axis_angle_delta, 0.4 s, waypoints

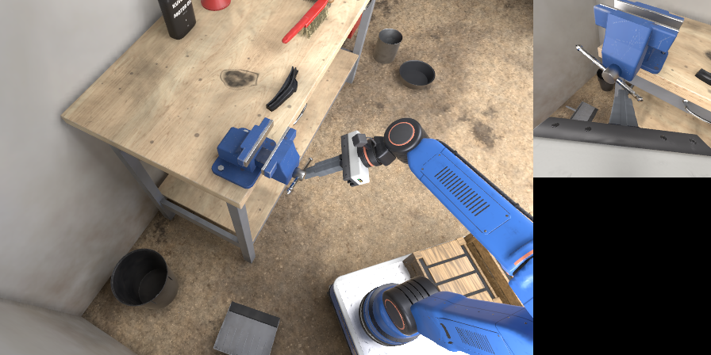R 506 -454 4, 74 -27 -61, -34 -94 0, 0. Camera 723 -45 825, -12 -46 -88, -96 29 -3

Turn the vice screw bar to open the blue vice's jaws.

position: 0.0 0.2 8.4; rotation: -0.87 0.14 0.46 0.3; gripper: 0.0
